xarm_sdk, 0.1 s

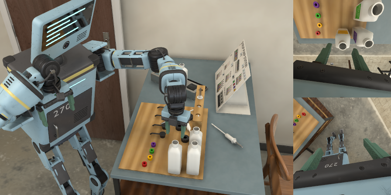R 318 -182 433, 0 0 -100, 0 -100 0, 110. L 583 184 236, 0 0 -100, 95 30 0, 55. Base. Camera 1179 -612 1172, -55 58 -60, 74 67 -4
right.set_servo_cartesian([318.0, -181.8, 432.6, 179.9, 0.2, 0.0])
right.set_gripper_position(850)
left.set_servo_cartesian([583.5, 184.1, 235.7, -179.8, 0.0, 107.5])
left.set_gripper_position(429)
base.move(0.0, 0.0, 0.0)

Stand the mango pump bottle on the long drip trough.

right.set_servo_cartesian([317.8, -181.2, 432.7, 179.9, 0.2, 0.0])
left.set_servo_cartesian([589.6, 175.5, 235.7, -180.0, 0.1, 107.4])
